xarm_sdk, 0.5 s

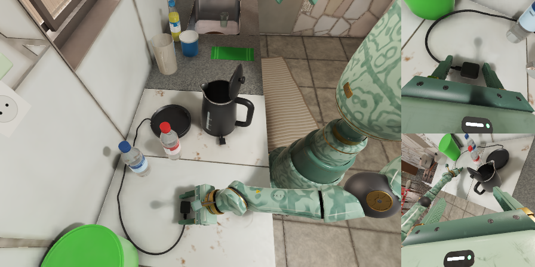R 391 -88 451, 48 61 -64, 51 -78 -36, 110. L 666 413 43, 77 11 -62, 14 -99 -1, 70. Camera 566 522 724, 10 -51 -86, -99 -12 -4
right.set_servo_cartesian([390.9, -88.3, 450.5, -150.3, -43.0, 12.1])
right.set_gripper_position(850)
left.set_servo_cartesian([665.7, 412.9, 42.8, -179.5, -51.3, 7.8])
left.set_gripper_position(539)

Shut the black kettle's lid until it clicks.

right.set_servo_cartesian([390.9, -88.4, 450.5, -150.3, -43.0, 12.1])
left.set_servo_cartesian([642.8, 408.4, 79.9, -179.8, -51.4, 8.0])
